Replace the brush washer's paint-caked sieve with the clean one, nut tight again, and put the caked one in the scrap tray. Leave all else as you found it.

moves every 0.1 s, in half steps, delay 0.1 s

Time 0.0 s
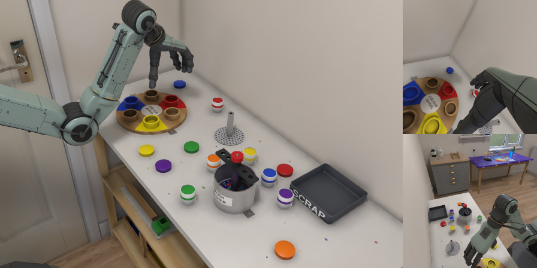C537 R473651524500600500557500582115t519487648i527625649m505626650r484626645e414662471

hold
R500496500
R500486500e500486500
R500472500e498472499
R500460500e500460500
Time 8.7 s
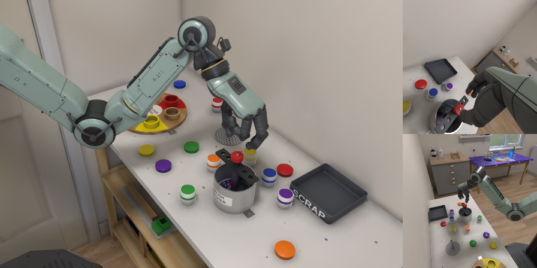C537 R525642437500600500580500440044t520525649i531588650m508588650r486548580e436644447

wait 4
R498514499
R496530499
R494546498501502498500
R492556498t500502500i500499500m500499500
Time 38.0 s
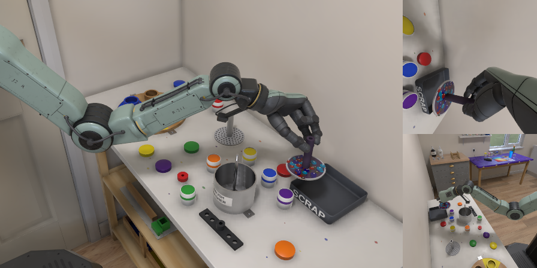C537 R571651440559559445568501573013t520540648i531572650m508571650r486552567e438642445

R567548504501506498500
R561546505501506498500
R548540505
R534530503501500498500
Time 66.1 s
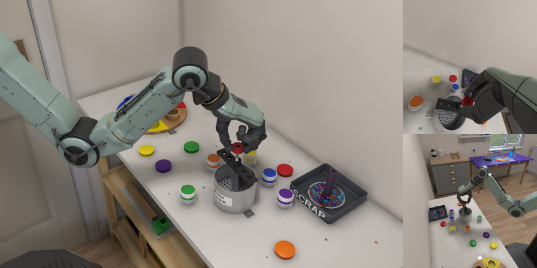C537 R524650437500600500597500523022t520535648i531577650m507575650r486552567e431648434

hold
R498502501
hold
R500500500
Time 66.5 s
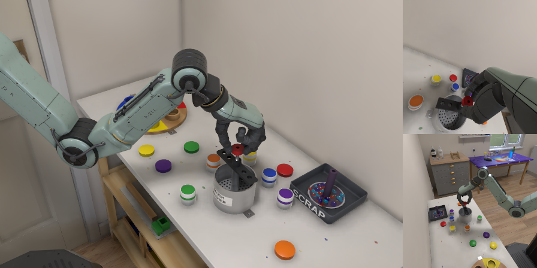C537 R523650437500600500597500523022t520535648i531577650m507575650r486552567e430648434

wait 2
R500500500
hold
R500502500
R502504501502502501500
R502506501
R500506500
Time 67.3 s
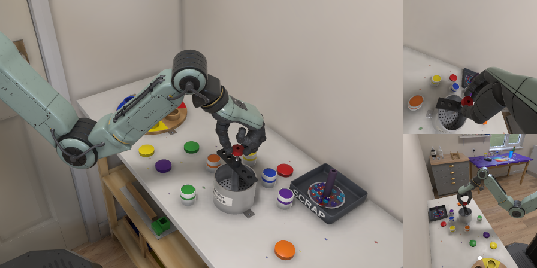C537 R524651437500600501598500522022t520535648i531577650m507575650r486552567e430648434

R498506499
R500506500
R500506500
R500506500
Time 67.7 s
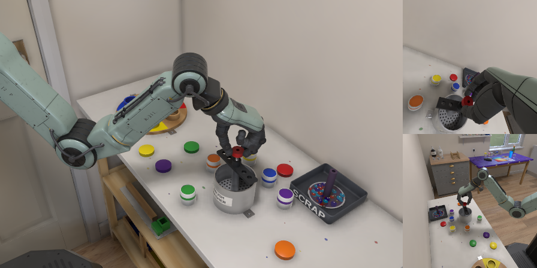C537 R524652437500600501598500522022t520535648i531577650m507575650r486552567e429649434

Rt500517495m500492497
hold
hold
R498508501t502527490i498486495m500487494r500499501
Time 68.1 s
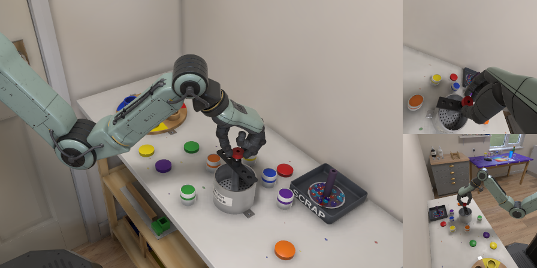C537 R524653436500600501598500522022t520535648i531577650m508575650r486552567e429649434

R498516501498502499500t503536485i497481494m500482492
R499512502498514499500t504537485
R499502502500528500500t504537484i497480493m499481491
R499502502500544500500r500501499
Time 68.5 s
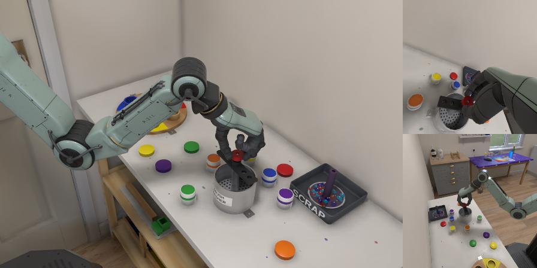C537 R524655437500600500599500514021t519536648i530577650m509575650r486551568e427651436

R499502502500558500500
R499502502499562502500
R499502502499562502500
R499502502498564501500
